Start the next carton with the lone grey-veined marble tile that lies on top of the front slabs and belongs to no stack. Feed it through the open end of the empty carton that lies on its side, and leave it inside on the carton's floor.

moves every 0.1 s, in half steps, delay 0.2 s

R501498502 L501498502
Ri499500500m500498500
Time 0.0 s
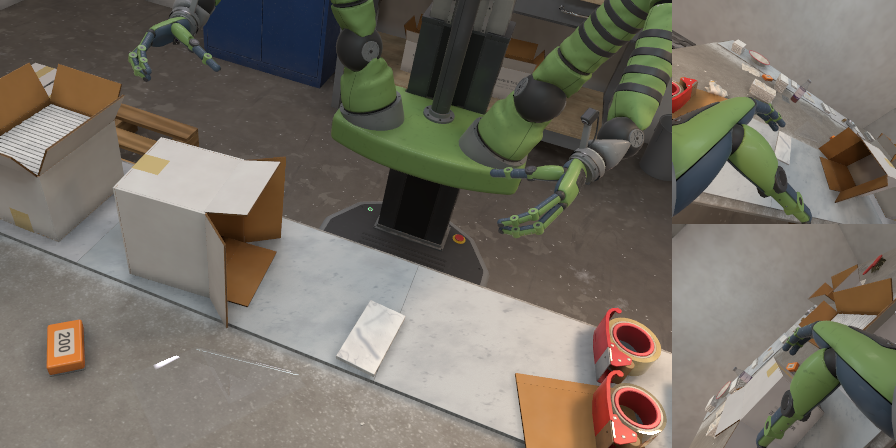C542 R438648512546526415413492451118t515472641i523610644m506610644e493579615 L591662451411544508506494600118t515527641i523390644m506390644e672578540

Ri497500500m499475497
Ri495500500m498441479
Ri493500500m500431451
Rm502452448
Rm502481461
hold
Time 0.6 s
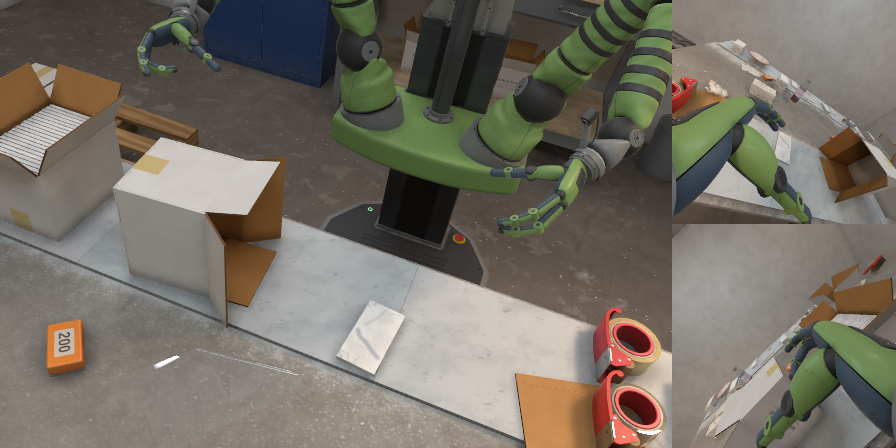C542 R438648512546526415413492451089t515472641i517610644m505543610e493579615 L591662451411544508506494600118t515527641i523390644m506390644e672578540

Rm500499492
Rt500501500i500499500
R515500499499498503500t500506502i500494500
R537502493499496507500t500509502i500488500
R566506484500490513500t500509501i500488500
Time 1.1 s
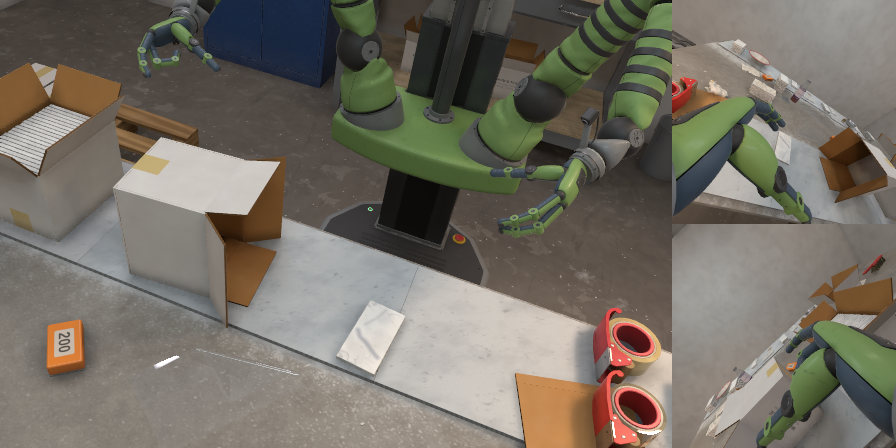C542 R438648512546526415413492451084t515473641i515610644m506534581e493579615 L591662451411544508506494600118t515527641i523390644m506390644e672578540

R590508475500484522500i500495500
R604512468500478529500t500504501i500497500
R610514465500474533500t500507502i500492501m500500498
R609516463500472538500t500502501i500498500m500499500
R603516461498472538500t500507501i500496500m500500499
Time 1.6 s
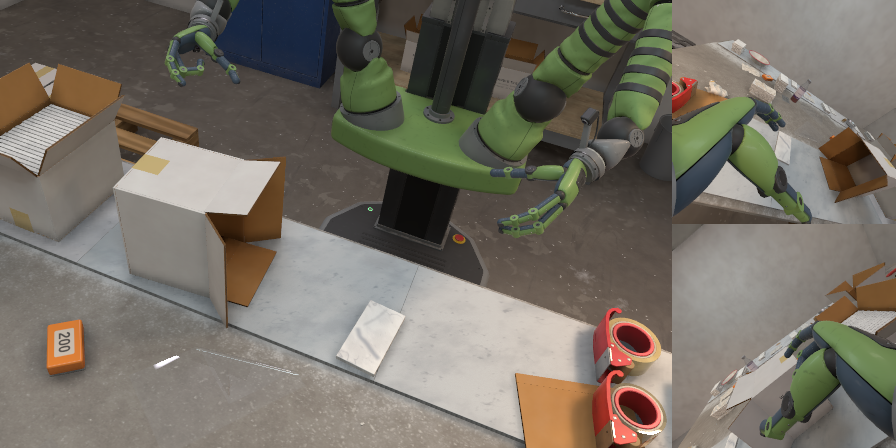C542 R453650507550532420420481443067t515484643i515597644m506534581e496578616 L591662451411544508506494600118t515527641i523390644m506390644e672578540

R597516462498472538500t500511502i500492500m500500496
R592516460500472538500t500498500i500502500m500500501
R587518460501470539500t500495498m500500502
R583518460501470539500t500492497m500500503
R580518459498470538500
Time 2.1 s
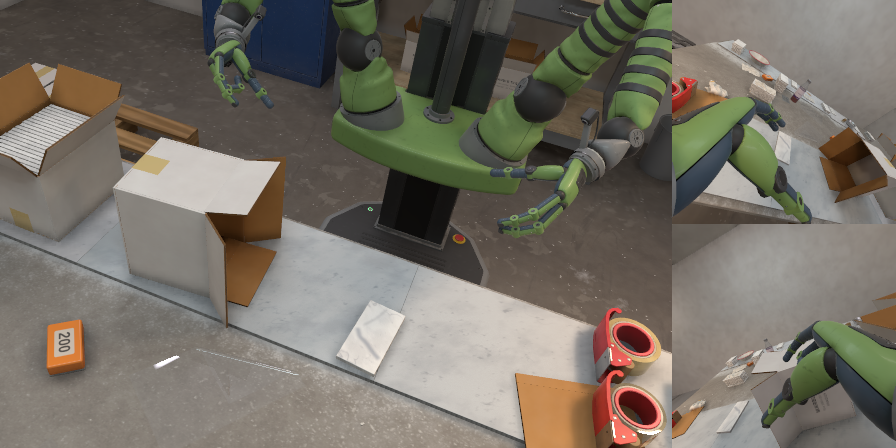C542 R475655499554548431442462428058t515490646i515591644m506533579e496577614 L591662451411544508506494600118t515527641i523390644m506390644e672578540

R578518460498472538500t500498500
R578518458498472538500
R576520459501472539500
R571520459501472539500
R570522457499470540500
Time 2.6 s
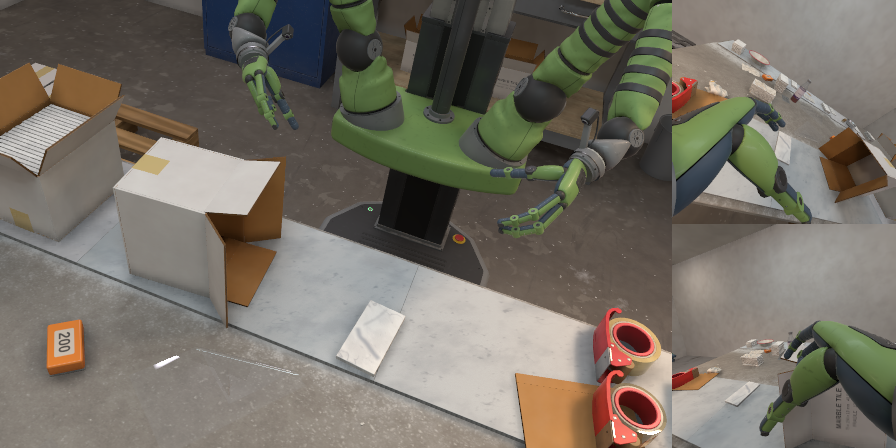C542 R491660490552563442471449419066t515484644i515596644m506534581e493578610 L591662451411544508506494600118t515527641i523390644m506390644e672578540

R568522456498470538500
R569522454498470538500
R567524455498472538500
R567524455498472538500
R564526454498472538500
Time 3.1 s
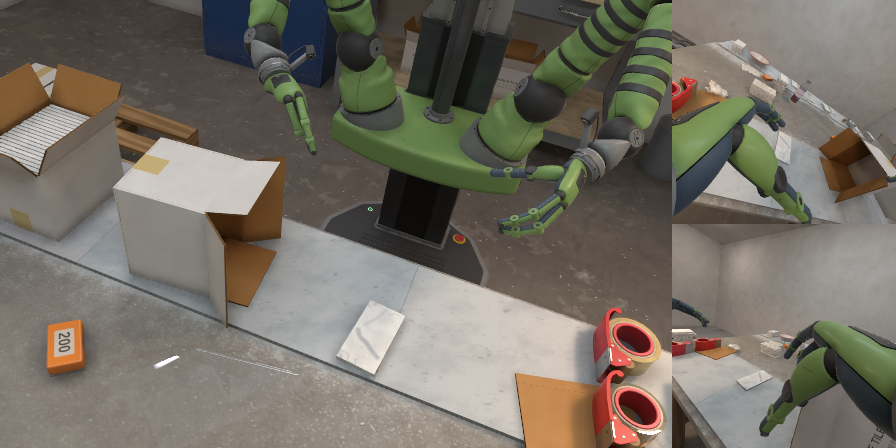C542 R505666481543577453505446416066t515484644i515596644m506534581e490580602 L591662451411544508506494600118t515527641i523390644m506390644e672578540

R563526452500472538500
R563530450501472539500
R562532448499472540500
R561534446499472540500
R560534445498472538500
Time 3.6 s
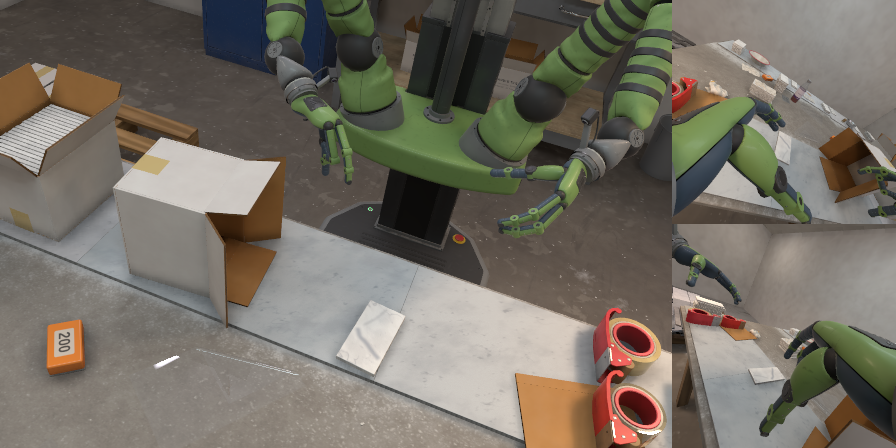C542 R518673471528588461537453420066t515484644i515596644m506534581e487582590 L591662451411544508506494600118t515527641i523390644m506390644e672578540

R559536443498472538500
R558540441498472538500
R556544437498472538500
R557548433499472540500
R556554427499472540500
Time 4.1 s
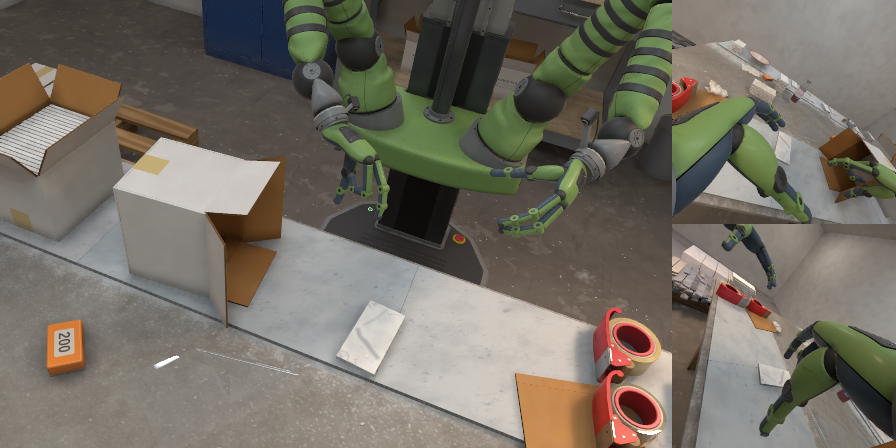C542 R529682458510593465565467431066t515484644i515596644m506534581e487586574 L591662451411544508506494600118t515527641i523390644m506390644e672578540

R555560420499472540500
R550568414500472538500
R544576408499474536500
R535578408499478529500
R526574412497484521500
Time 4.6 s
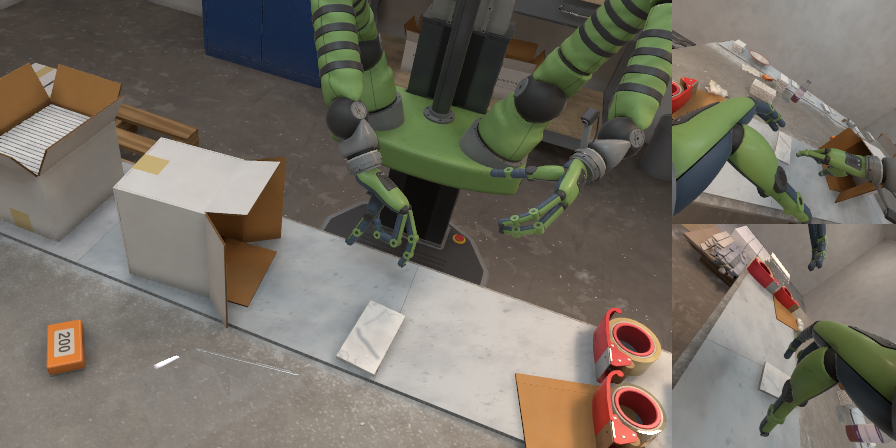C542 R539694441491593466584489447066t515484644i515596644m506534581e502591552 L591662451411544508506494600118t515527641i523390644m506390644e672578540

R514564427498490514500
R505554440
R499540456
R499528470
R498516483
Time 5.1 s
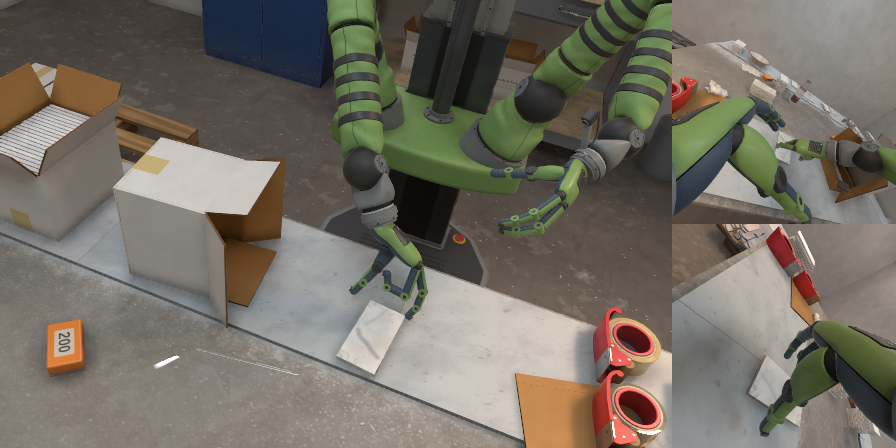C542 R543709424482591464589501455066t515484644i515596644m506534581e515604533 L591662451411544508506494600118t515527641i523390644m506390644e672578540

hold
hold
hold
hold
hold
hold
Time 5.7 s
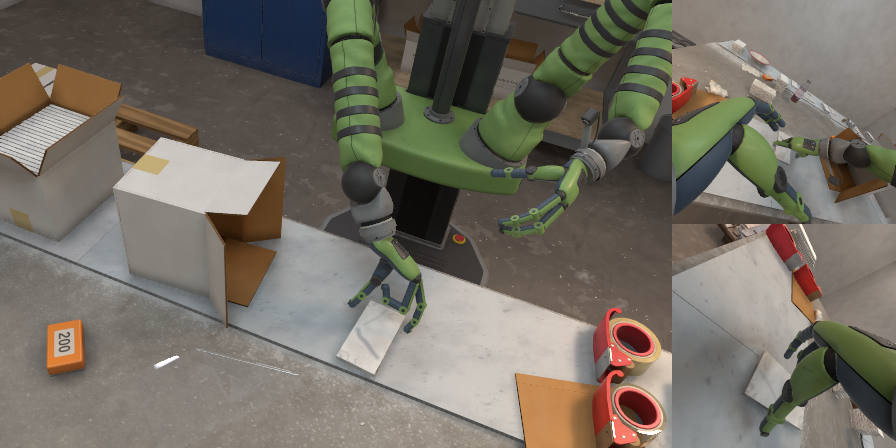C542 R543712421482591464589500455066t515484644i515596644m506534581e515609529 L591662451410544508506494600118t515527641i523390644m506390644e672578540

R497496504
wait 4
R501500502
R500504500
R499508498
R497510499
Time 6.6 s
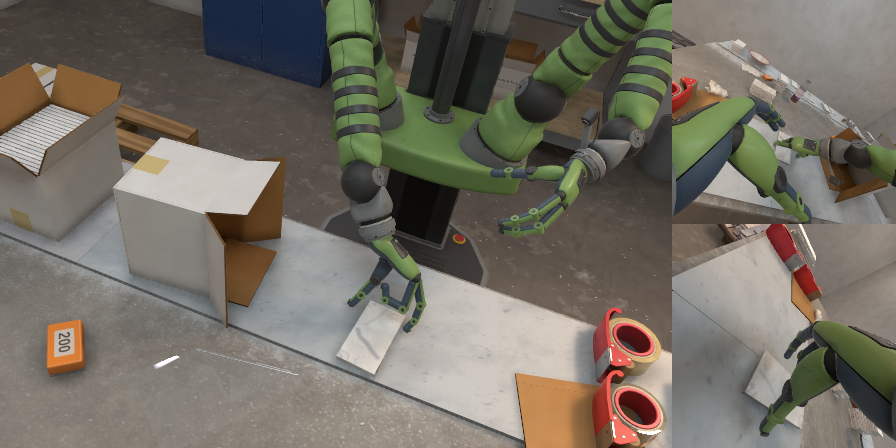C542 R543712421482591464589500455066t515484644i515596644m506534581e515608529 L591662451410544508506494600118t515527641i523390644m506390644e672578540

R498510501
R499510503
R499510503
R499510503
R498508501
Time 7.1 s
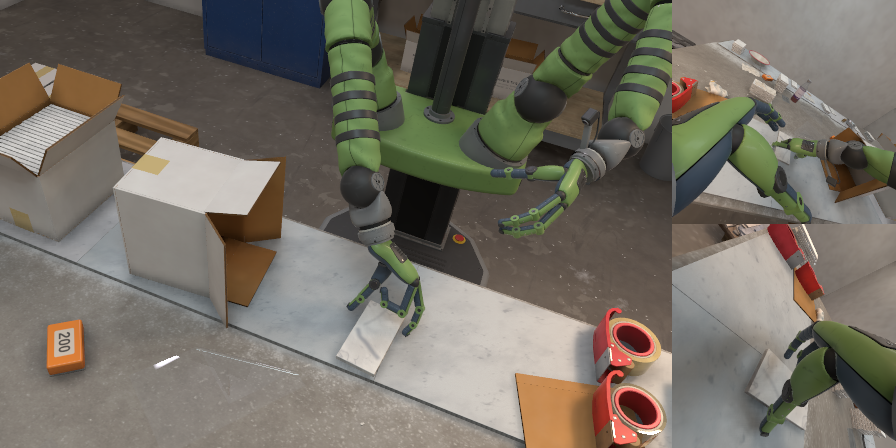C542 R543715421482591464589500455066t515484644i515596644m506534581e514610528 L591662451410544508506494600118t515527641i523390644m506390644e672578540

R499508503
R499508503
R499508503
R499498503
hold
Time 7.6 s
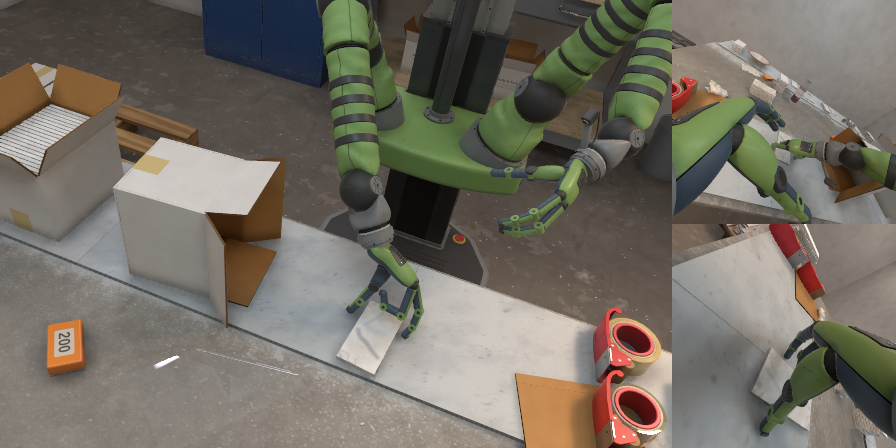C542 R543716421482591463589500455066t515484644i515596644m506534581e513611527 L591662451410544508506494600118t515527641i523390644m506390644e672578540

hold
hold
hold
hold
Rt500502502i500498500
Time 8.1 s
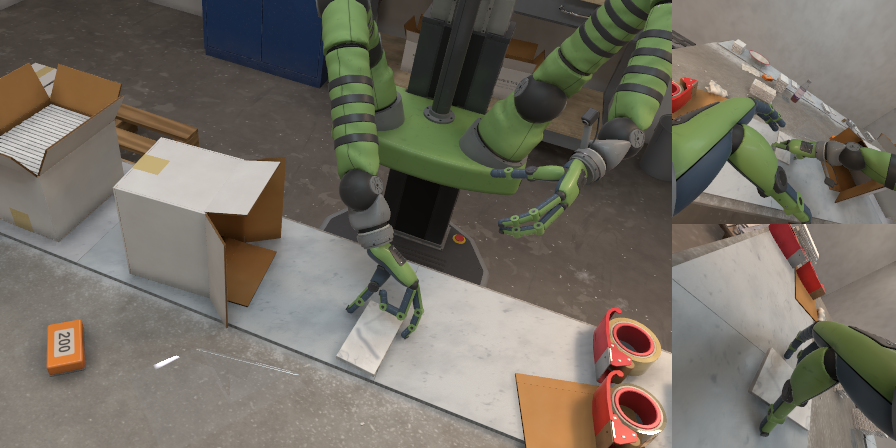C542 R542716421482591464589500455066t515484644i515596644m506534581e513611527 L591662451410544508506494600118t515527641i523390644m506390644e672578540

Rt500510500i500492500
Rt500514500i500489500
Ri500488500
Rt500505499i500488500
Rt501503498i500502500
Rt501498499i500499500
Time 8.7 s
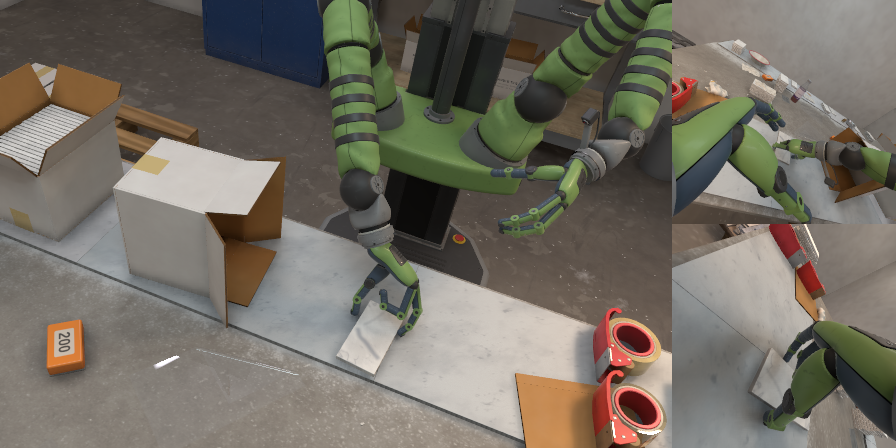C542 R543716421482591464589500455051t514494646i515586644m506534581e514611527 L591662451410544508506494600118t515527641i523390644m506390644e672578540

Rt501499502i501494499m500500498
Rt500501503i501489499m500500496
Rt500503502i501489499
Rt500507501i500491499m500500496
Rt501509501i500491499m500500496
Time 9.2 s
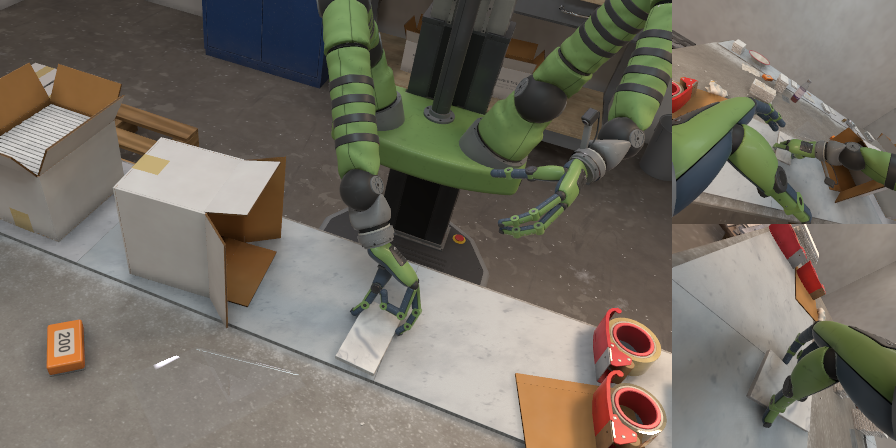C542 R543716421482591464589500455051t515492646i515582644m506534579e514611527 L591662451410544508506494600118t515527641i523390644m506390644e672578540

Rt501511501i500490499m500500496
Ri500489499m500500496
Rt501512502i500488498m500500496
Ri501486498m501500496
Rt502512503m501501496
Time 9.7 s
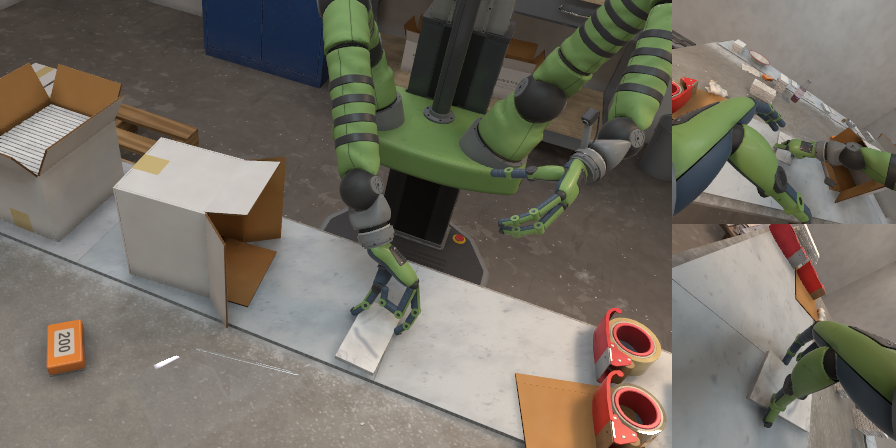C542 R543716421482591464590500455049t514493645i515581644m506534573e514611527 L591662451410544508506494600118t515527641i523390644m506390644e672578540

R498500501502504499500
R495500504502510499500
R495502507503520496500t502512503m500502498
R493502512505528496500
R490500516505536493500
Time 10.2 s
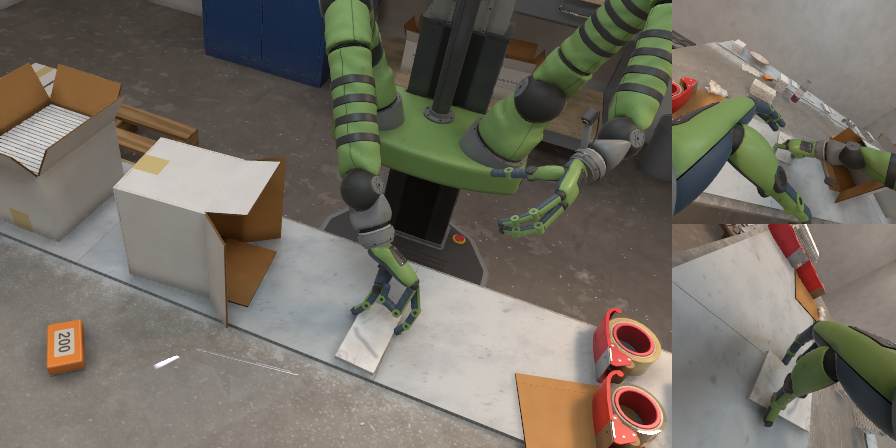C542 R542716421481592465589501454049t514494644i516580644m507535568e515611527 L591662451410544508506494600118t515527641i523390644m506390644e672578540

R489500519506542490500
R486498522505546487500
R487496524502546486500t505512503
R486494527498546483500
R484494527496546482500
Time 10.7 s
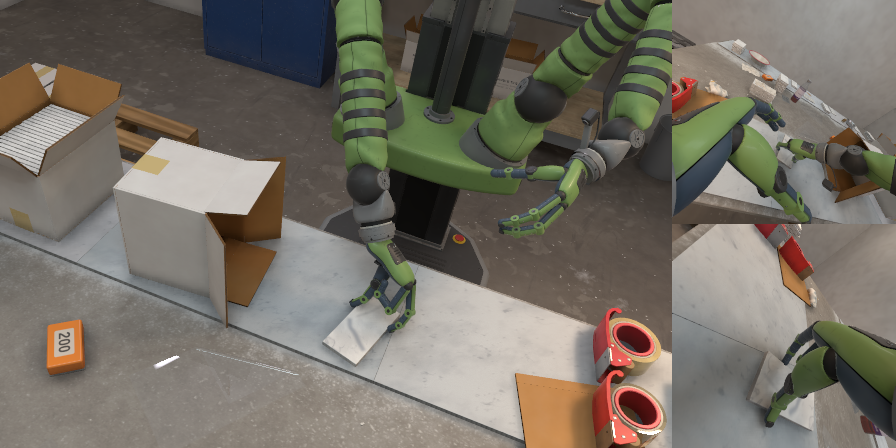C542 R540716424478594473575499433050t513494644i516580644m507537566e520607529 L591662451410544508506494600118t515527641i523390644m506390644e672578540

R485494529492546479500
R483494530490544478500
R482492533488544479500
R483492535484544481500
R484490536482542480500
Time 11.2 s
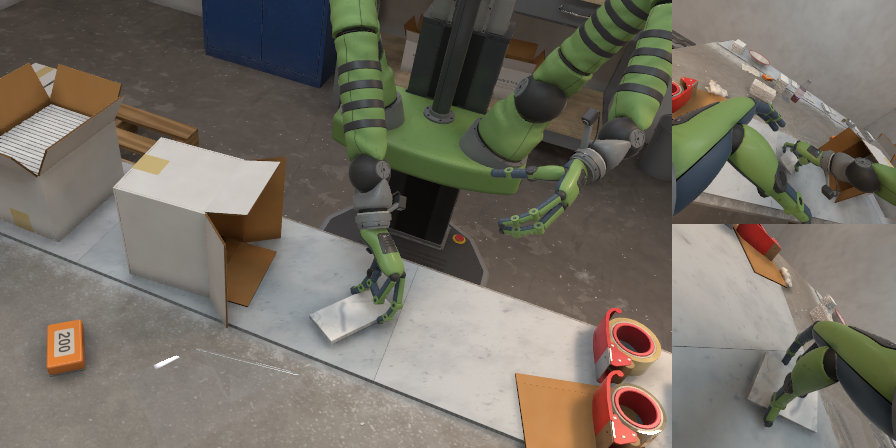C542 R538715429482596477549489413050t514494644i516580644m507537566e514603534 L591662451410544508506494600118t515527641i523390644m506390644e672578540

R485490538479542479500
R483490539479540479500
R482490542477540480500e445514515
R480492545480542481500e458510514
R477492549482542480500
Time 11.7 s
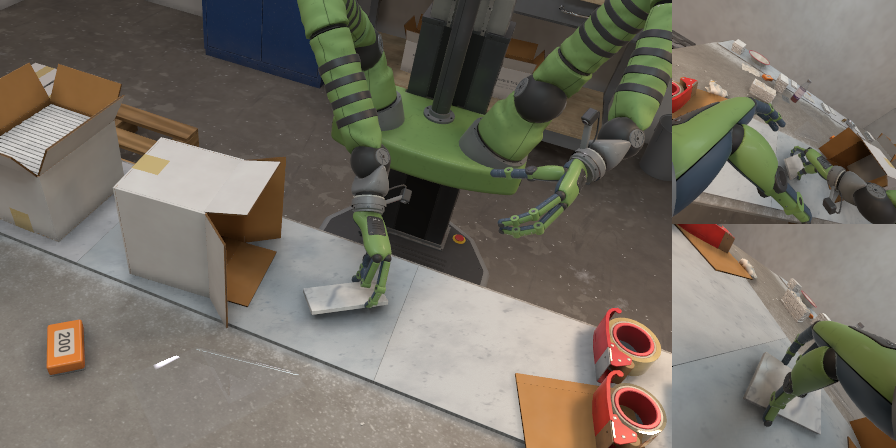C542 R534713436487595470518473405050t515494644i516581644m507537566e497605538 L591662451410544508506494600118t515527641i523390644m506390644e672578540

R472494549486540480500
R469496546490536483500
R464498541494532487500
R463500533497524493500
R467500525498516496500
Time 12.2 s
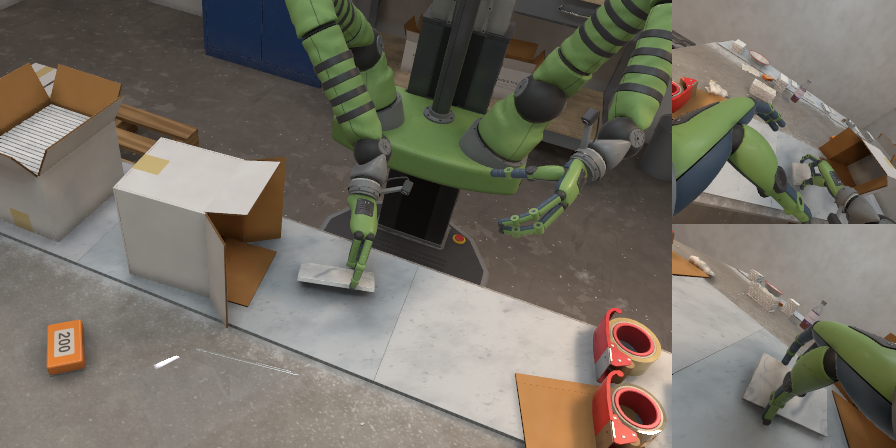C542 R530712445490592462487461409049t517495644i516580644m507537566e490605542 L591662451410544508506494600118t515527641i523390644m506390644e672578540

R478500515t500512503
hold
hold
hold
R479500508500502504500t498512503i500486497
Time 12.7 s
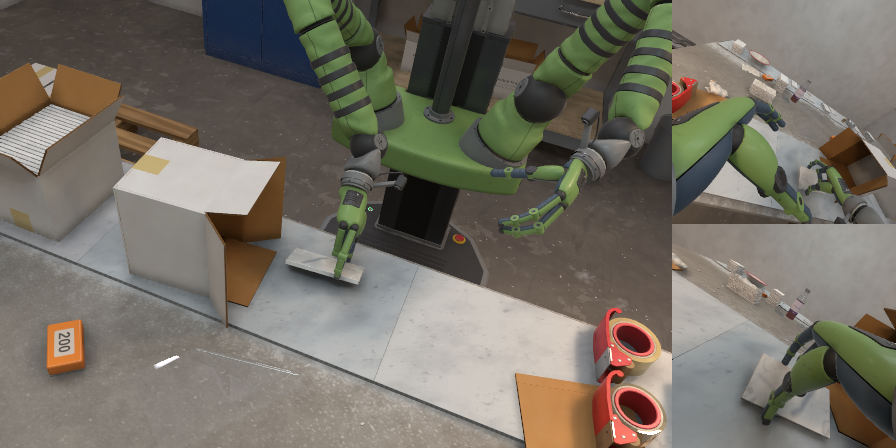C542 R524712449489592462475461411049t518495644i516580644m507537566e488604544 L591662451411544508506494600118t515527641i523390644m506390644e672578540

R460500513502504508500
R440500518503506512500
R435500518504506513500
R443502512512504512500e494492514
R456506506520504508500
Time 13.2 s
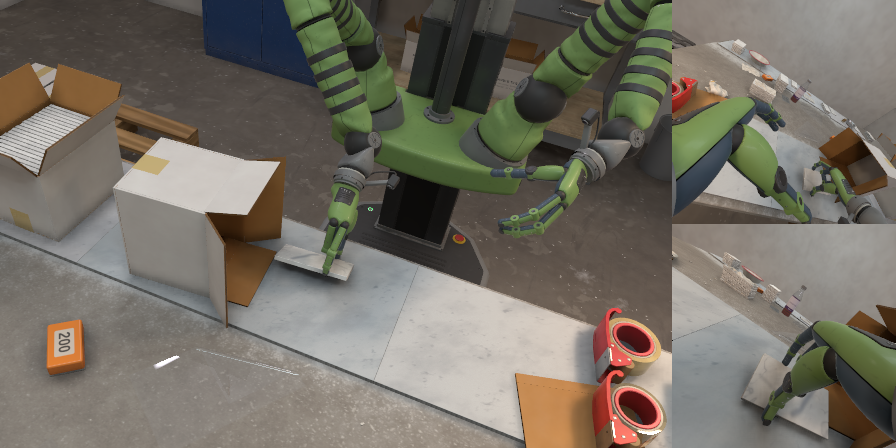C542 R518712451485592464474462411049t517494644i515579644m507537566e488603546 L591662451410544508506494600118t515527641i523390644m506390644e672578540

R471510496532504502500
R483514493539502499500
R490516485545500496500
R490518480544500494500t497513503i501487498
R488516470537500498500
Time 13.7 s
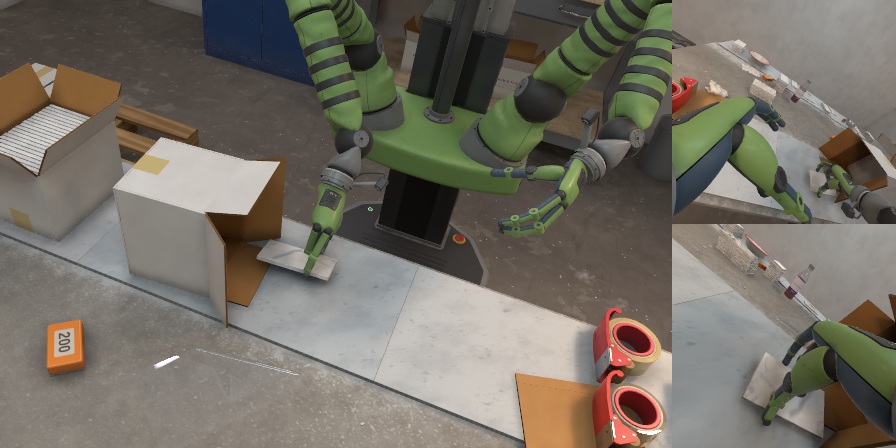C542 R510714452481597484473479406049t517494644i515580644m507537566e489600548 L591662451410544508506494600118t515527641i523390644m506390644e672578540

R483514459525500501500
R473510449512498507500
R468508442505498511500t500514504i501490498
R467506445501498511500
R471504454500498509500t501511504i501493499
